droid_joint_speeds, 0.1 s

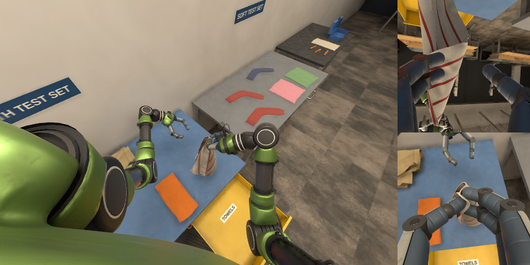R joints -22 10 126 65 -111 73, 445 91 1271, 36 63 -69, 87 -49 1, 0, tips 0 -5 142, 12 7 145, -12 5 144. L joints 31 21 70 67 -89 161, 555 287 1091, -16 -85 -50, 98 -19 0, 50, tips 0 34 146, 12 -33 147, -12 -33 147. Torso joints 828. Base. Head 20 55. Camera 102 27 1823, 54 20 -82, 34 -94 0

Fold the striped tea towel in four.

[0.00, 0.00, 0.00, 0.00, 0.00, 0.00, 1.00, 0.000, 0.000, 0.000, 0.000, 0.000, 0.000, 0.000, 0.000, 0.000, 0.00, 0.00, 0.00, 0.00, 0.00, 0.00, 0.60, 0.000, 0.000, 0.000, 0.000, 0.000, 0.000, 0.000, 0.000, 0.000, 0.000, 0.000, 0.000, 0.00, 0.00, 0.00]
